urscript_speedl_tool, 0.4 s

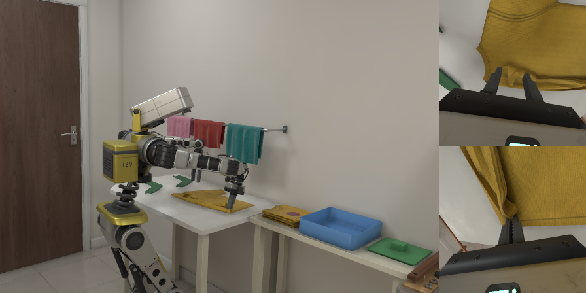R 76 622 1939, -23 95 -21, 66 31 68, 3. L -118 550 2196, -7 100 -6, 62 0 -78, 44. Base. Camera 649, 1 16 99, 100 -4 0

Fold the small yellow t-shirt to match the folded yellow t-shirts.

speedl(in_tool([-0.001, 0.017, -0.024, -0.07, -0.01, 0.04]), a=5) # right
rq_move(218) # right
speedl(in_tool([0.000, 0.000, 0.000, 0.00, 0.00, 0.00]), a=5) # left
rq_move(152) # left
set_base([0.000, 0.000, 0.000])
